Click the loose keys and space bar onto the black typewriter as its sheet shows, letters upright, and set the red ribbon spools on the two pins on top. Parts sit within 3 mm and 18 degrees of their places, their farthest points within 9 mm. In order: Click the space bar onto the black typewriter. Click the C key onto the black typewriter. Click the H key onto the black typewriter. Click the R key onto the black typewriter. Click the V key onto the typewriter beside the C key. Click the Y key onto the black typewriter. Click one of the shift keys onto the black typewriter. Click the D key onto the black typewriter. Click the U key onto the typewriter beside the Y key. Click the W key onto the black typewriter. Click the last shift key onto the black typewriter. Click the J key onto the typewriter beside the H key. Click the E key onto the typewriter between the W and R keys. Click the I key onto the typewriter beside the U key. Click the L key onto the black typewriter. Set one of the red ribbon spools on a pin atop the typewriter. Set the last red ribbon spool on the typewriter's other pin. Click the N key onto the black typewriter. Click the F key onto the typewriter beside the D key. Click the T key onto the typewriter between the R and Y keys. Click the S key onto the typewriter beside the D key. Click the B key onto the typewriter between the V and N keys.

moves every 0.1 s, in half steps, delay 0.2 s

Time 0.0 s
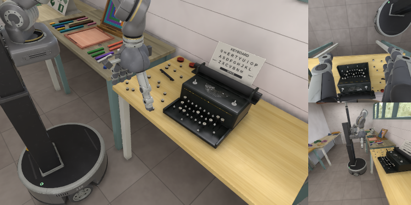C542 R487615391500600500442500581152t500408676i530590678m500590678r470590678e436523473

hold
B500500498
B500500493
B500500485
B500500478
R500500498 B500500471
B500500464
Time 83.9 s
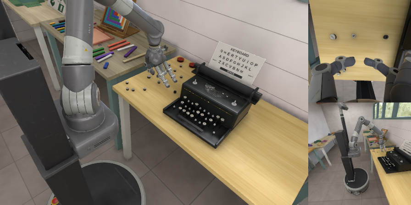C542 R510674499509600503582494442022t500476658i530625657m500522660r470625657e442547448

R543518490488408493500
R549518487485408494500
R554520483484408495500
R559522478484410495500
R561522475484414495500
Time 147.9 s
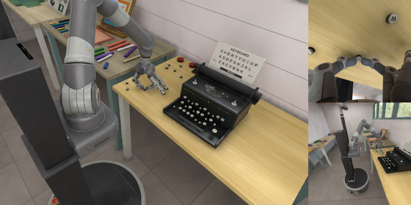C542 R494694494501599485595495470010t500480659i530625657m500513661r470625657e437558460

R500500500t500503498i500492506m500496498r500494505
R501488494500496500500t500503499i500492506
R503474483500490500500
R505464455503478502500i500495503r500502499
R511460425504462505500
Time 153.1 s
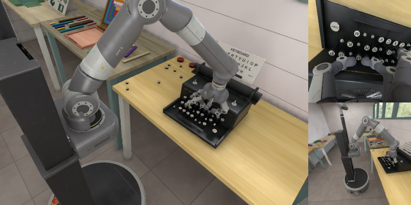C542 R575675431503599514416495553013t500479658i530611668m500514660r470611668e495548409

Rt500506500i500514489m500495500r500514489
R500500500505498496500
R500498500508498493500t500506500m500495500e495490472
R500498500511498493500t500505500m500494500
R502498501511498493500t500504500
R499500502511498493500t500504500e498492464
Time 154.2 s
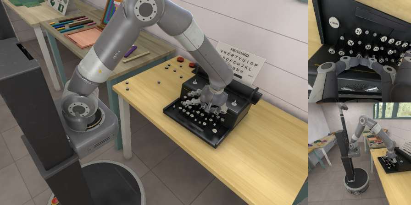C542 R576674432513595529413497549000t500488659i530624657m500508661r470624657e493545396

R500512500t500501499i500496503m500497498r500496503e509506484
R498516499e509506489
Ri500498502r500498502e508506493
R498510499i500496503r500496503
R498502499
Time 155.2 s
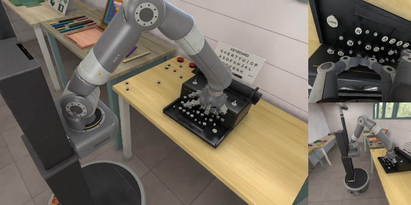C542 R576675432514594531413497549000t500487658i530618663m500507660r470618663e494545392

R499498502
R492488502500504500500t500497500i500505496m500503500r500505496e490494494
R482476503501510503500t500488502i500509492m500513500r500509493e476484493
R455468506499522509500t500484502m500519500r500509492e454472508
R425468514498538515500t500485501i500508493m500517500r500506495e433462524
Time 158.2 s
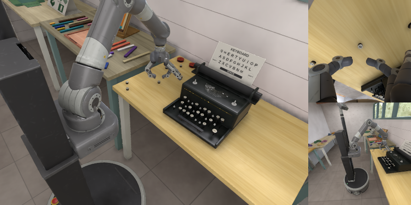C542 R516685511503599486600496493035t500469658i530624657m500528660r470625657e469560456

R501508503
hold
hold
hold
hold
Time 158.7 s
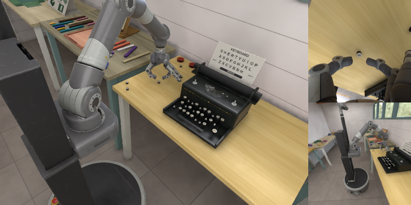C542 R516688514504599486599495490035t500469658i530624657m500528660r470625657e469562457

R501508498t500507500m500495500
R503516499
R503522499m500495500
R501522498m500495500
R501516498t500502500m500495500
R501512498t500502500m500495500
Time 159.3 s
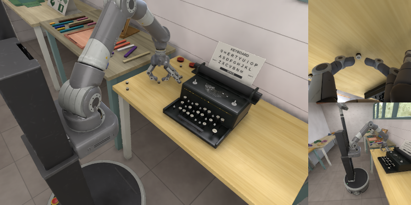C542 R517692514503599486599495490024t500476658i530624657m500523660r470625657e470564459

Rt500503500m500495500
Rt500504500m500495500
Rt500504499m500495500
Rt500505499m500495500
Rt500504499m500495500
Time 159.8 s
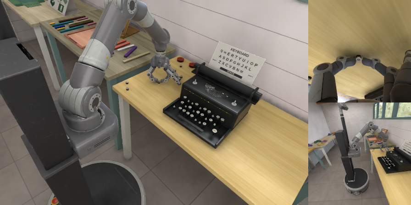C542 R517694513504599486599495490013t500479659i530624657m500515660r470625657e470565459

Rt500500499m500498499
Rt500500499i500495504m500497498r500495504
Ri500493506r500494506
R500498500t500503499i500493506m500496498r500493506
R500488496500496500500i500492506r500493506
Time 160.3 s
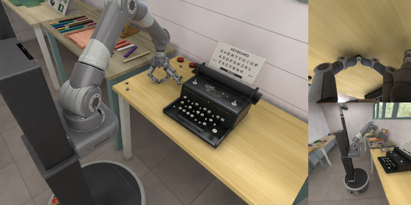C542 R517694513504599486599495490009t500480658i530622659m500513660r470622659e470565459

R498474487502490501500
R498458464502470504500r500496503
R499450442503450506500i500497502
R501454422505432507500
R504462412504420509500r500498501
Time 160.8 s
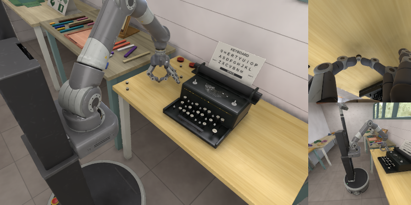C542 R516687508504599488600497507009t500480658i530613666m500513660r470614666e470559454

R508468410505416507500
R515472414505414507500
R520478421504416505500i500499501r500499501
R524482431505420503500
R529482438503424502500
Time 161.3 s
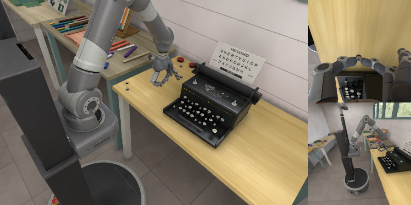C542 R520677483504600497560499580009t500480658i530611667m500513660r470612667e472541427

R536484442503426502500
R540486447504426500500
R545486450504426498500
R549484452505430496500
R554486455505430496500
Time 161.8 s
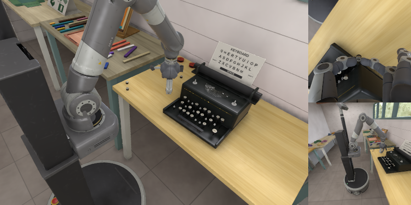C542 R528673468503600504499496600009t500480658i530611668m500513660r470611668e475538414

R560488456503430495500
R562490460504432493500
R560492463504436493500
R555498469504446493500
R543508478503458495500
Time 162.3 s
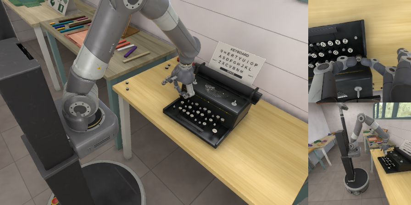C542 R546670456503599512432494573009t500480658i530611668m500513660r470611668e482539401

R527514486502474497500
R513512494502488497500
R504508498501496498500
hold
hold
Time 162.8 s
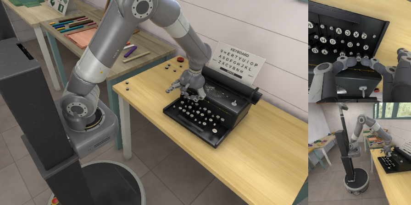C542 R552672452503599514417495556009t500480658i530611668m500513660r470611668e488541397

hold
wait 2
R501502503500496500500
R501506505500492500500
R503510506500494500500
R501510505500496500500
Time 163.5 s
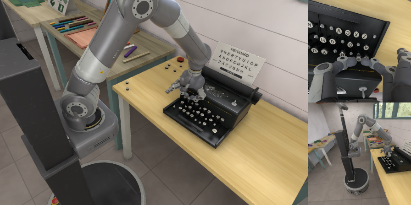C542 R552672452503599514417495555009t500480658i530611668m500513660r470611668e488542397

R501510503
R500508500
R500506500
hold
hold
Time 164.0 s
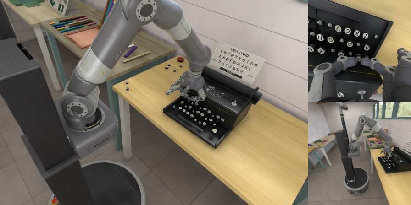C542 R553675453503599515415495552009t500480658i530611668m500513660r470611668e491543398

Rt500502499m500497499
R500502500t500501500m500499500
R500498500t500499500m500501500
R500496500t500497500m500502500
R500496500m500503500
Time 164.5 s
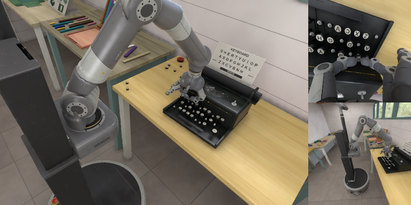C542 R553675453503599515415495552009t500480658i530611668m500513660r470611668e491543398

Rt500497500m500503500
R500498500
hold
Rt500506500i500514489m500495500r500514489
R502500501503500499500t500507500
R502500501505502496500m500494500
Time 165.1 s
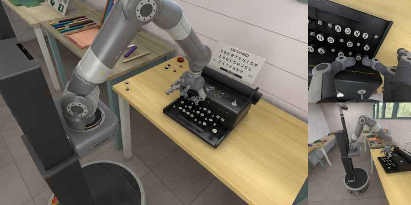C542 R553675453503599515415495552015t500477658i530611668m500516660r470611668e490543397

R502500501507502495500t500505500m500494500
R502498501506502497500t500504500
R502500501506502497500t500504500
R499500502507504495500t500505499
R500498500507504495500t500505499
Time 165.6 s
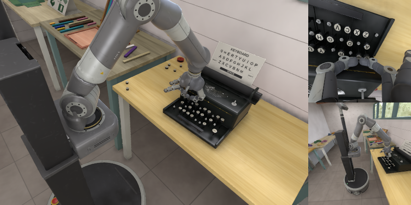C542 R553674454506598519416495554000t500485659i530624657m500508661r470624657e489542395

R502500501506502497500t500501498i500499501m500497498r500499500
R502506501i500496503r500498502
R500512500t500500499i500495504r500497503
R500512500i500495504r500494505
R498514499502500501500i500496503r500497503
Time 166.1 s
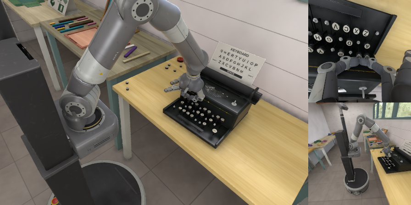C542 R554675454509597524417494555000t500487657i530622660m500507660r470623658e489542394

Ri500496503r500498502
Rr500498501
R497502501r500499500
R497494501
hold
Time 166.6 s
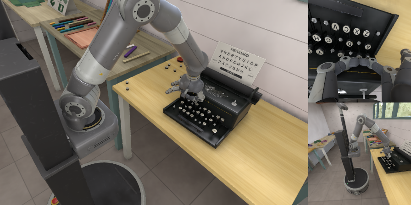C542 R554676454510596525417494555000t500488657i530616664m500507659r470617664e489542393

hold
hold
R495488504500504500500r500505496
R485476510501512503500t500496500i500502499m500504500r500509492
R463474525500530507500t500487500i500506496m500515500r500508494
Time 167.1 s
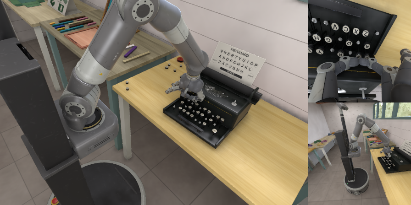C542 R553675454509596525417494555000t500487658i530616664m500507660r470613666e489542393

R442480540499548513500t500481500i500508494m500522500r500508493
R432488550500558516500i500506495m500519500r500508493
R429496556500566516500
R430502557500568516500t500495500
R432504558500568516500
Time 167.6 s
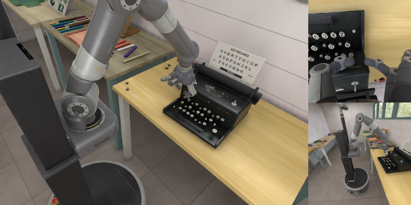C542 R542670462509597522441487580031t500472658i530623658m500526660r470622660e479537400

R437506556500568516500
R445506559501568514500
R450506559500568512500
R453508561499570513500
R460508562499574513500
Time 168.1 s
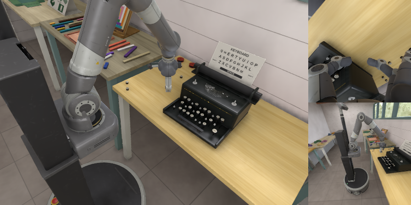C542 R523671480507598516511483598040t500467658i530625657m500530660r470624657e470536414

R468510567500578512500
R472510572500580512500
R478512575498582511500
R486512580499584509500
R496512583498584508500
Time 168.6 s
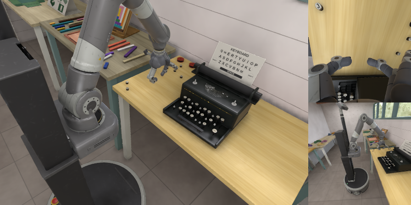C542 R513674498505599510576489564040t500467658i530625657m500530660r470624657e467542431

R505512584499586506500
R514514584499584506500
R522514586498582503500
R530516589498582503500
R533516591499580502500
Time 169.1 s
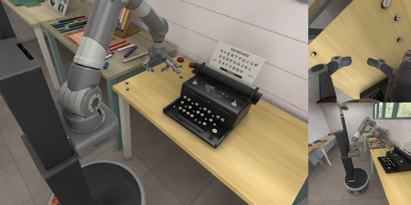C542 R513677519504600504600496496040t500467658i530625657m500530660r470624657e466552448

R537516584497572501500
R538516575498564499500
R537516568498558499500
R534514561501550498500
R533516554501542498500
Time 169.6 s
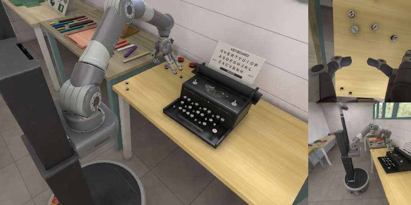C542 R523682544502600497567496426040t500467658i530625657m500530660r470624657e469581471

R530518545501536498500
R523522536501528498500
R514518524500518500500
R507512511
R504508505
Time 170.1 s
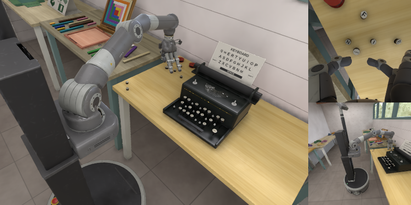C542 R530687556502600495537494407040t500467658i530625657m500530660r470624657e478607477

hold
hold
hold
hold
hold
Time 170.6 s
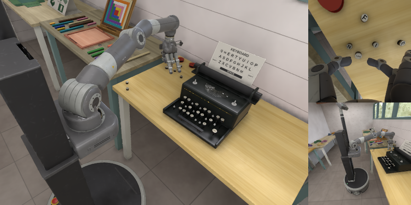C542 R531689557502600495536495407040t500467658i530625657m500530660r470624657e479609477

R500506500501502498500t500507500m500495500
R498514499
R498520499500502500500m500495500
R498522499m500495500
R500520500t500502500m500495500
